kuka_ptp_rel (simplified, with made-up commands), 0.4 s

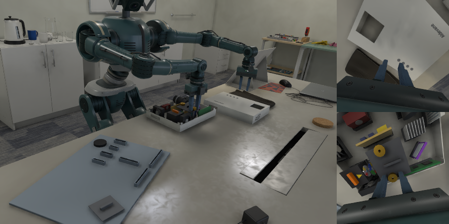R joints 81 -2 -92 78 -99 86 -88, 427 93 81, 1 1 -100, 20 98 1, 32. L joints 86 66 -90 73 89 -86 -60, 495 484 117, 0 0 -100, -92 -38 0, 30. Torso joints 333. Base. Camera 1099 -959 578, -57 72 -40, 76 64 7

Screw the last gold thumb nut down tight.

R: PTP_REL {A1 1.08, A2 -0.10, A3 -1.33, A4 -0.26, A5 1.63, A6 -0.99, A7 -36.12}
